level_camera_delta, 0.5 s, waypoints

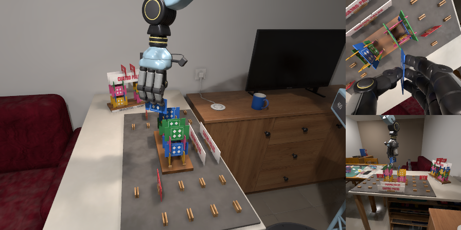R -57 283 655, -6 99 -12, -41 -13 -90, 0, tips 0 -12 175, 30 8 177, 0 8 178, -30 9 177. Base. Camera 552, 1 47 88, 100 -2 0

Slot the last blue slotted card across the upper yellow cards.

R533519622501443499500t500510496i500496498m500494497r500496498
